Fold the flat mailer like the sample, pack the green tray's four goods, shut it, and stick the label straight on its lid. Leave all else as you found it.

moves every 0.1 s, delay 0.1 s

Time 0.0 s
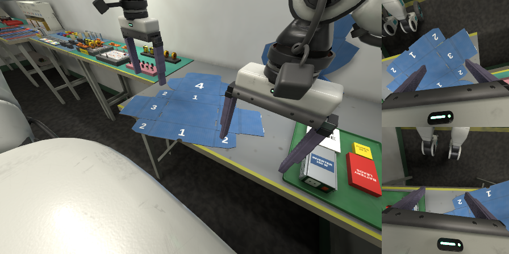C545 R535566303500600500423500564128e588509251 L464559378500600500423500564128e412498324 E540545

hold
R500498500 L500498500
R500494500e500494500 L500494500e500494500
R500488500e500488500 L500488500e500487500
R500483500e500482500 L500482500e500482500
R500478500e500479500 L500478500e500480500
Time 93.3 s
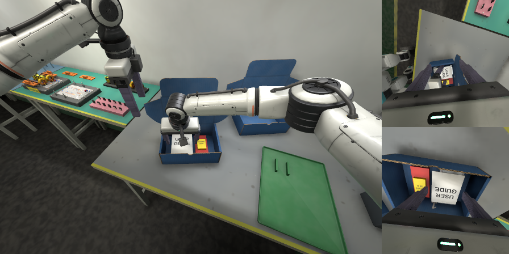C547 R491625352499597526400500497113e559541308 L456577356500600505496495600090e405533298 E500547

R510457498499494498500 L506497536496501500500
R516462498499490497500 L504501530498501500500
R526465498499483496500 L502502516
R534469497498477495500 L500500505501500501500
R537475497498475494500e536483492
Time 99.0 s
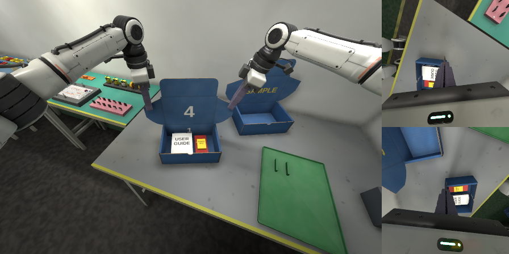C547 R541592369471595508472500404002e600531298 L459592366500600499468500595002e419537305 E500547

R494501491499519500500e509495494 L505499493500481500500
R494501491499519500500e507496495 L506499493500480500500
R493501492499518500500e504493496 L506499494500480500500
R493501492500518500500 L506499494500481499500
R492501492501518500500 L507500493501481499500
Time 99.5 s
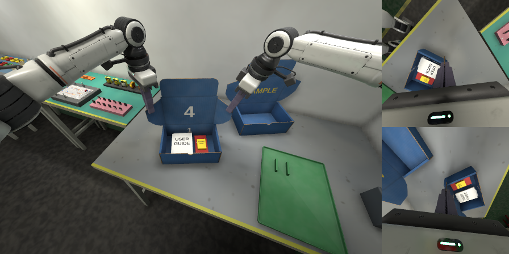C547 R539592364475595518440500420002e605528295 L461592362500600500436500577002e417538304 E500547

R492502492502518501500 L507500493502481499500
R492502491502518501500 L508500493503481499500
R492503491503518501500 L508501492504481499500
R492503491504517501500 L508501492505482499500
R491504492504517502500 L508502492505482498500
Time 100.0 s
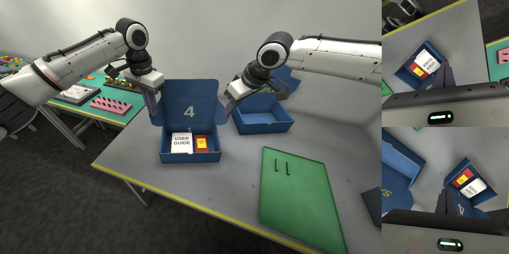C547 R535592359483594530416502446002e607525293 L465592358500600504413498550002e414540302 E500547

R491504492505517502500 L509502493505482498500
R491505492506517502500 L509503492507482498500
R491506492507517503500 L509504492508483497500
R491506491508516504500 L508504492508484497500
R492507492508516504500e492501506 L508505492509484497500
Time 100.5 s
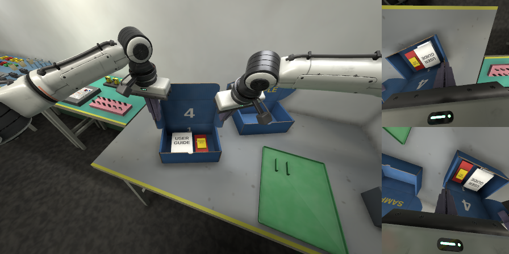C547 R531594354492589545403503477002e605524294 L469594354499599516402496518002e410543300 E500547

R492509492510514504500 L508506491511485496500
R494511490512512504500 L507508490513487496500
R496513489514509503500 L505511490515491497500
R498515489515505502500 L503513489516495499500
R499517489516501501500 L501514488517499500500e489510491
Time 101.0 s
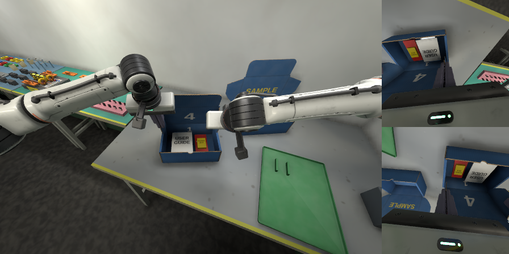C547 R528599349500576565400498501002e600529298 L473599349499592538400502493002e404550297 E500547

R501517489516498499500 L499515488516502502500
R501513492511498499500 L499511491511502502500
R500507496503499499500 L500505496504501501500
hold
hold
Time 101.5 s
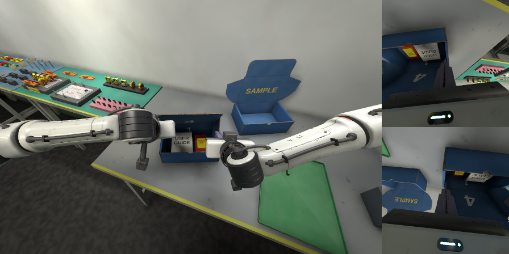C547 R528605344499557582400497500002e598540299 L473605344498580560400502494002e400555293 E500547

L501499500500500500540
L501499500500500500540
L501499500500500500540
L500499500500501500540
L500500500500500500540
L499500500500500500540
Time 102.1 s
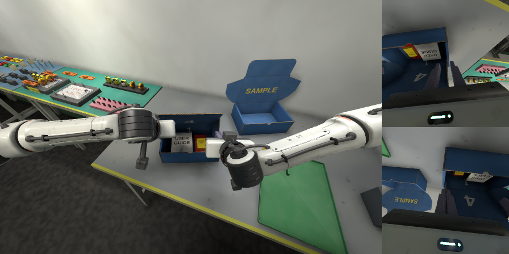C547 R528606344499558582400498500002e598540299 L473605344498580560400502494041e400555293 E500547

L499500500500500500538
L499500500
hold
L497489495498504502500
L494470487497511505500
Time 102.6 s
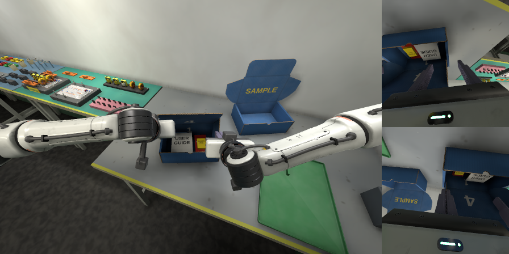C547 R528606344499558582400498500002e598540299 L473604344498581559400502495080e400555293 E500547

L490462489495519507500
L485467497493525510500
L483472504492528511500
L483475506492528512500
L485477507492528512500
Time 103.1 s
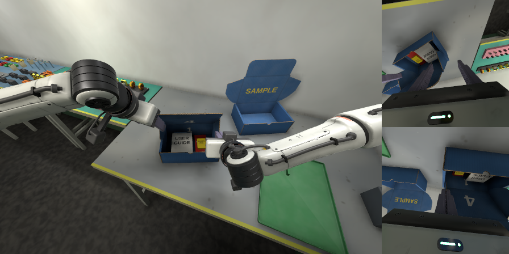C547 R528606344499558582400498500002e598540299 L466587341507587549408487536080e391543289 E500547

L488478509492529512500
Re500499500 L493481512492529512500e507482506
L498483514493529511500
L502485517493528511500
L505486518493528512500
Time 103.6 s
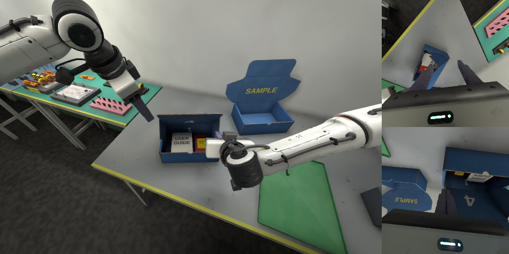C547 R528606344499558582400498500002e598540299 L462576348509595530443480580080e392533290 E500547

L508487519493529512500
L511487519493529512500
L523490515494523510500
L540493509497516507500
L551496504499508504500e549490514
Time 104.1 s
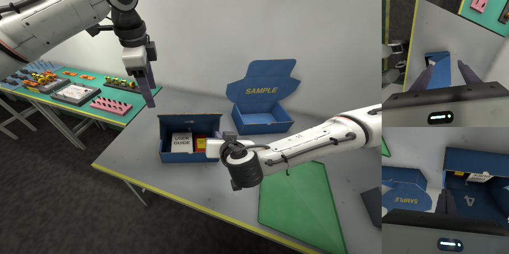C547 R528606344499558582400498500002e598540299 L471570356501599514491486599080e411526301 E500547

L554499499500503501500e546490510
L541504492e527498505
L519512483
L503518480
L499521480
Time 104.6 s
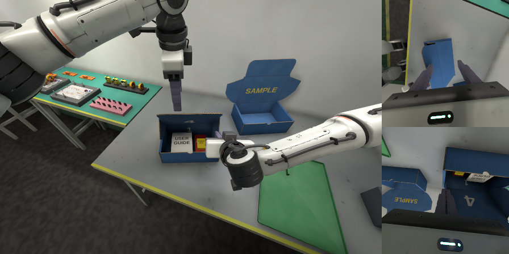C547 R528606344499558582400498500002e598540299 L490572352499599514497486599080e429523306 E500547

L500523483
L500527486
L500530490
L500531493
L500524496
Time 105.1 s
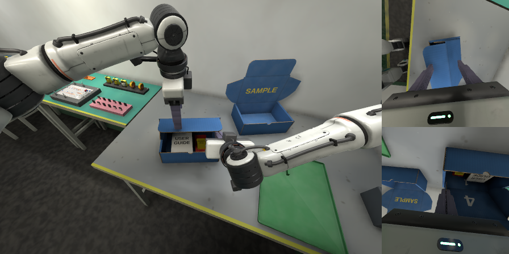C547 R528606344499557582400498500002e598540299 L490585344500599514496486599080e423531305 E500547

hold
hold
hold
R500500500499500500522
hold
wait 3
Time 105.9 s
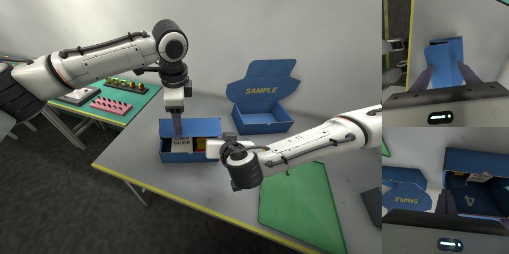C547 R528606344499557582400498500002e598540299 L491589344500599514497486599080e422534305 E500547

hold
hold
R500505496496500500500
R500514489492500500500e500499500
R501520484489500500500e500498500
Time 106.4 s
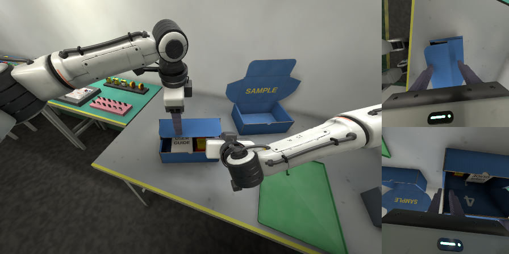C547 R528606344499559581400498500024e598540299 L491589343500599514497486599080e422534305 E500547

R501521482488500499500e500501500 L499502501
R513513487491505500500e508502496 L499509503
R532501494496512500500e517500491 L499519507
R543495500498509496500e524492486 L499525511
R542493505498499491500e528483482 L499526514e501507500
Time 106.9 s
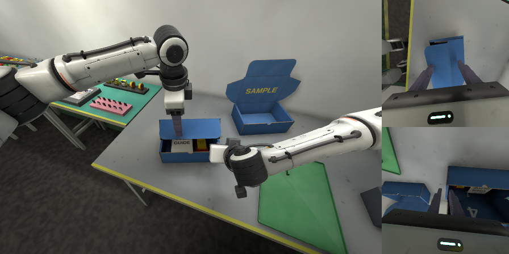C547 R534613337505571570400498509024e601540297 L491592344500599513497487599080e423536305 E500547

R538494506497491488500e529480479 L499526511e501510500
R537494507496489487500e529481476 L499527505
R537494507496488486500e526483475 L499528501
R537493507496488486500e523486474 L499528498
R537494505497489487500e524494471 L499526497
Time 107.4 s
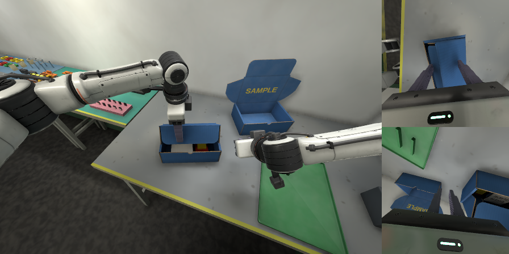C547 R556610340511573567402520495024e617531285 L490606347500599513497487599080e423541305 E500547

R538495503497489487500e524501468 L500525495
R538496500496489487500e524505465 L501521490
R538497497496489486500e523509463 L503513481
R538497492497488486500e521511459 L506507473
R538497488497488486500e520510456 L508503468
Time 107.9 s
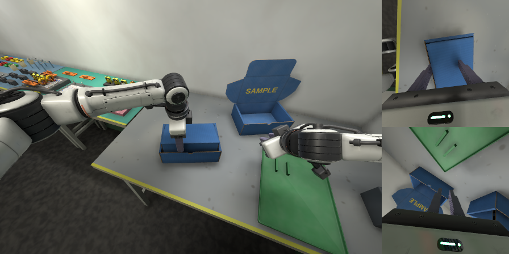C547 R576607340515574565413541473024e630531266 L491615343499599516496484599082e422546304 E500547

R539498486497489487500e516508454 L508504476
R538498485497489487500 L506509489
R538498484497488486500 L506513496
R538499484496488486500 L507513498
R539499485496489486500 L505510499
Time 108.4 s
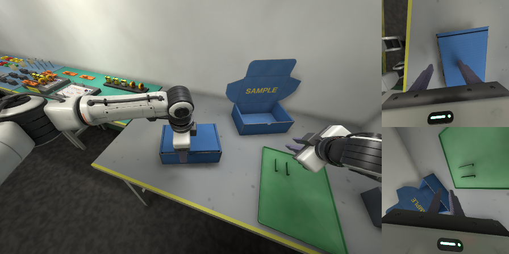C547 R597606333519574565434559453024e639536241 L494619334499599515496485599080e422549304 E500547

R539498485497489486500
R538498484497489487500 L497489499
R539498484497488487500e492509456 L489468498
R539498484496488486500e491507461 L475459501500497500500
R538498484496489486500e491503465 L460467505501494500500
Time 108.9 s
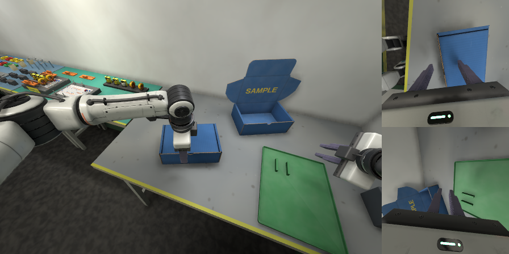C547 R618605324523573565462568437024e637542215 L493615333500599514496486599080e421547304 E500547

R537498485497489486500 L450477508501493500500
R537499485497488486500 L447483509500492499500
R528498488497491490500 L447485510500492499500
R513499494 L447486509501492500500
L447485510501492500500e467490477
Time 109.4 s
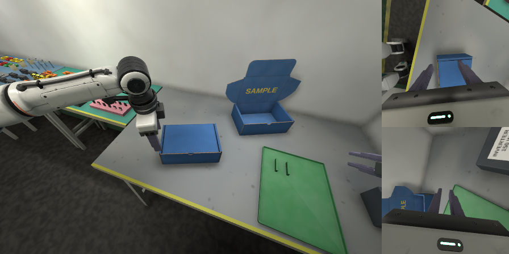C547 R637604316527571566492570429024e633540200 L468602337499599515483485597080e400541296 E500547

R500500501 L447485510501492500500e471490477
L447485509501492500500e473492476
L447486509501492500500
L461489507500494500500
L482495503500497500500
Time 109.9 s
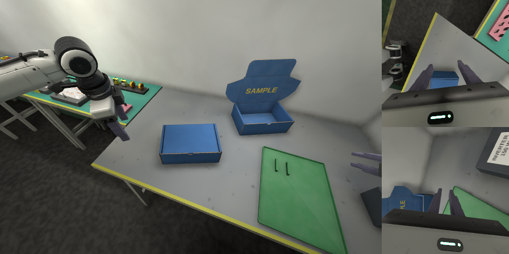C547 R638604316527571565493569428024e633540199 L439593342498598517469483593080e384537282 E500547

hold
hold
hold
hold
hold
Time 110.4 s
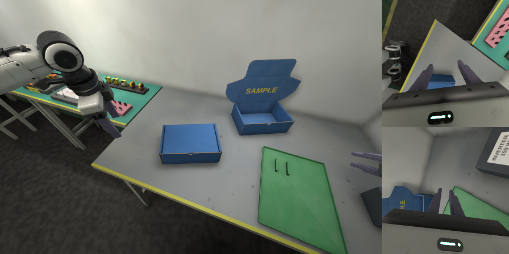C547 R638604316527571565493569428024e633540199 L434592342497598517466483593080e382536280 E500547

R499501500
hold
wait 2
B497500494
B492500481
R501500499 L501500500 B486500463
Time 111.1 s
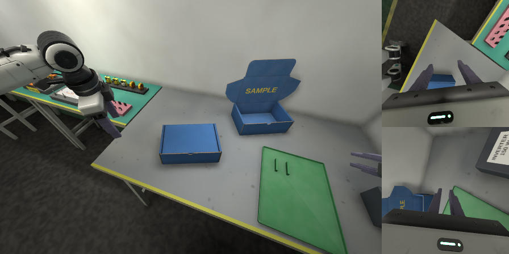C547 R638604316527571565493569428024e633540199 L435592342497598517466483593080e382536280 E500547

R502500498 B481501448
B477501440
B477501439
R500500499 L500499500 B479501445
B484501457
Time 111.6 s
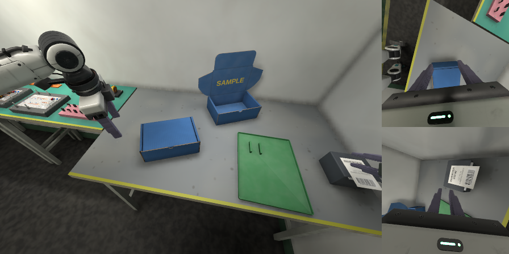C547 R638604316527571565493569428024e632540199 L435592343497598517466483593080e382536280 E500547

R499500501 B491501474
L499501500
R498500503 L498502500
hold
hold
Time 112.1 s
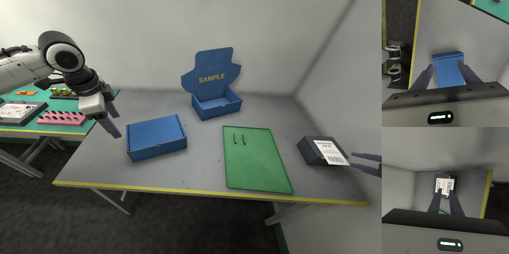C547 R638604316527571566493569428024e633540199 L435592342497598517466483593080e382536280 E500547

hold
hold
R503516505500499500526
R507531510500498500500
R507530511500498500500
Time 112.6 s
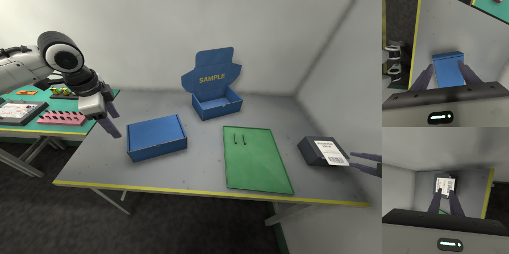C547 R638606317527570566493569428024e633540201 L435592342497598517466483593080e382536280 E500547

R505519511
R504512510
R504510509
R504510509
R504509509e503503511
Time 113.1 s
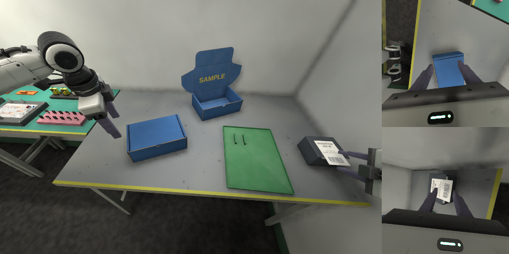C547 R641617323526570566494569428050e636540210 L434592342497598517466483593080e382536280 E500547

R502506505
hold
hold
hold
hold
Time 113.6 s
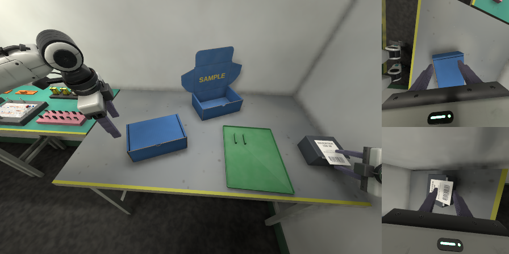C547 R642619325526570566494569428050e637541213 L434592342497598517466483593080e382536280 E500547

hold
R500500501
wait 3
R500500500500499500460
R500500500500499500460
R500500500500500500460
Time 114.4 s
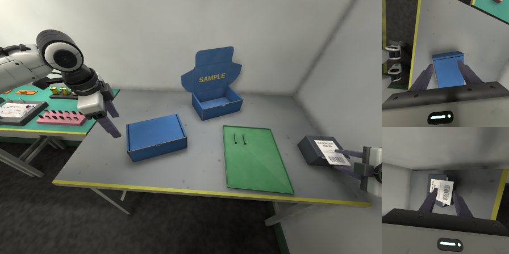C547 R642619325525570566495569428050e637541213 L434592342497598517466483593080e382536280 E500547

R500500500500501500460
R500499502500500500476
hold
hold
hold
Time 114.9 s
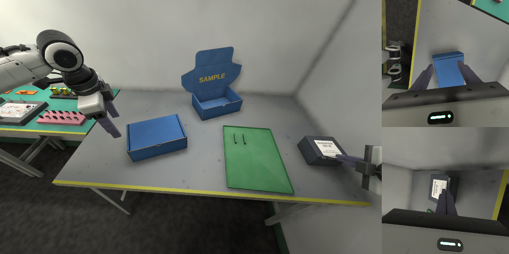C547 R642617326525569567495570429000e637541213 L435592343497598518466483593080e382536280 E500547

R500504498
R501494497498500500500
R501484497
R500477498
R497472499500501500500e497501492
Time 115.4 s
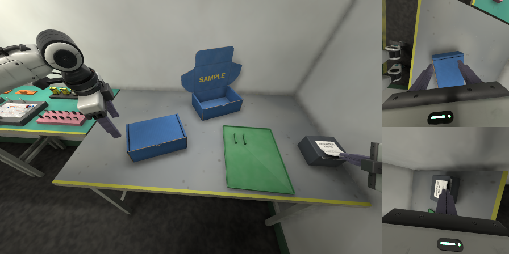C547 R642613325525570566495569428000e637540211 L434592342497598517466483593080e382536280 E500547

R491462504500503499500e499503496
R481463512500506498500e504501516
R468479521500508498500
R459490528500508498500
R455496527500506498500
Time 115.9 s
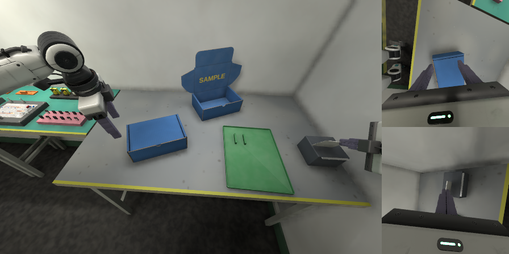C547 R632598331533570564490570429000e638540216 L434592342497598517466483593080e382536280 E500547

R452497523501502499500
R450497520501498500500
R450495520501496500500
R449494519501494500500
R448493518500493500500e486489545
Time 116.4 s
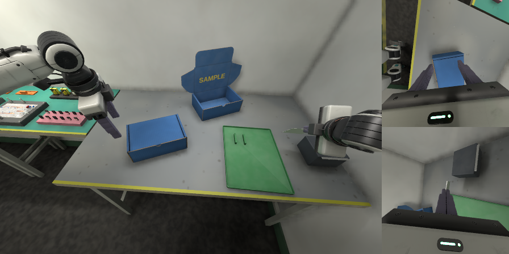C547 R605596343534568565491571430000e637535247 L434592342497598517466483593080e382536280 E500547

R448491518500492500500
R449489519501491500500
R448490518501491501500
R448489517501491500500
R448489517501490500500
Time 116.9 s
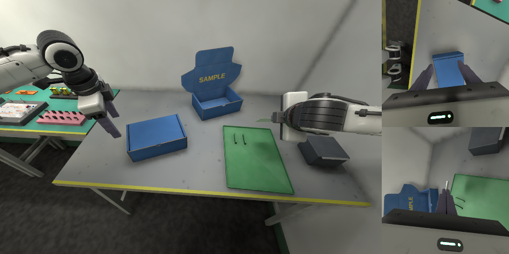C547 R577590353524567570502572430000e628530270 L434592342497598517466483593080e382536280 E500547

R448490517501490500500e472491533
R448491517501491500500e470490532
R447492515501492501500
R446496512501494501500
R446500509501496501500
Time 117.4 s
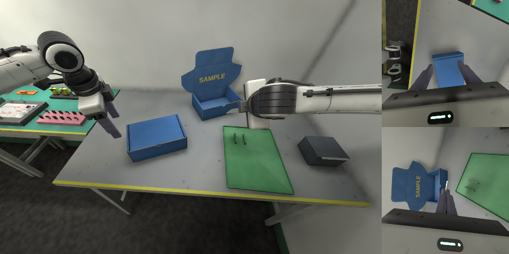C547 R548586361512566574513573433000e613527289 L434592342497598517466483593080e382536280 E500547

R446504506501497501500
R447507503e454503525
R447508502e452502522
R447510501500500501500
R447510500500500502500
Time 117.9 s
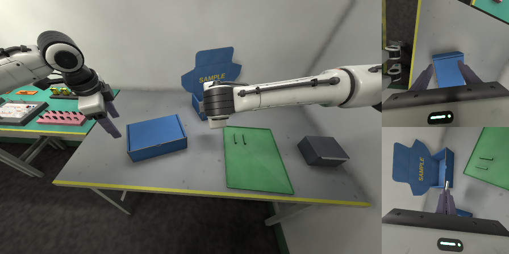C547 R519589364509566575515573434000e588528303 L434592342497598517466483593080e382536280 E500547

R447510501
R447510501501500501500
R447509501501500501500e449509503
R447509500501500502500e449509500
R459507500e462507497
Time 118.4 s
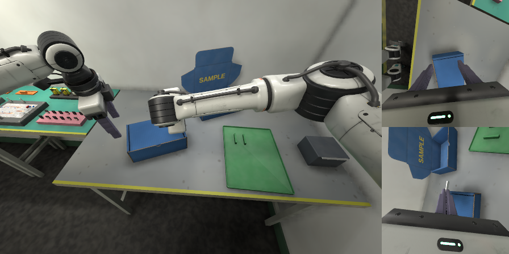C547 R490594364509566575512574434000e560534308 L434592342497598517466483593080e382536280 E500547

R480504500
hold
hold
hold
hold
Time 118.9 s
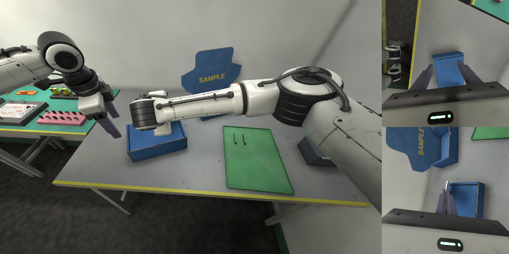C547 R482596364508565575512574434000e550536307 L434592342497598517466483593080e382536280 E500547

B500500502
B500500511
B500500527
B500500541
R498499499 L498500499 B500500545
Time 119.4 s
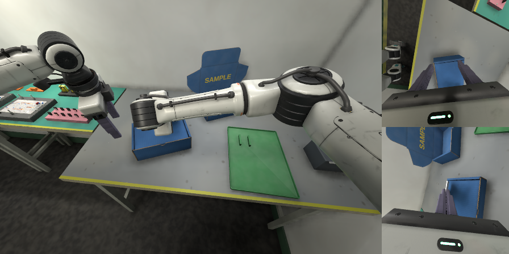C547 R482596364508565575512574434000e551536307 L434592342497598517466483593080e383536282 E500547

B500500536
B500500517
R502501501 L502500501
hold
hold
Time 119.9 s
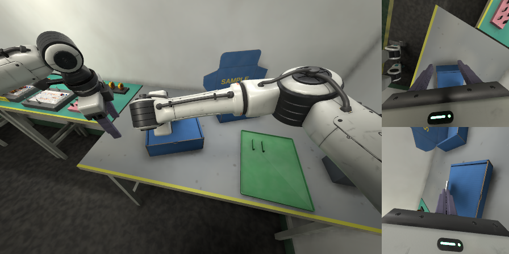C547 R482596364508565575512574434000e550536307 L434592342497598517466483593080e381536280 E500547

hold
R499505496
R499511492
R500514491
R500514492
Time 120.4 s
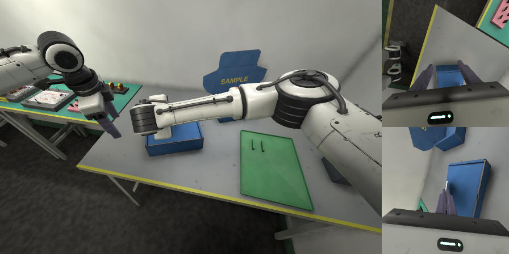C547 R482599362508565575512574434000e550537307 L434592342497598517466483593080e382536280 E500547

R501513493
R501514493
R501514494
R501515494
R501515494
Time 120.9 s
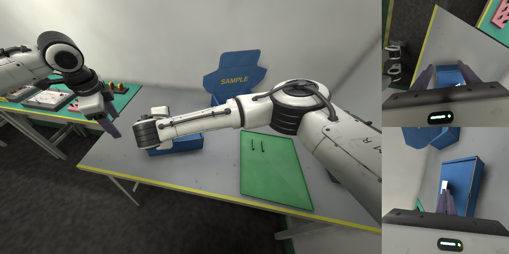C547 R482606359508565575512574434000e549542307 L434592342497598517466483593080e382536280 E500547

R501515495
R500515496
R500514497
R500508498
hold
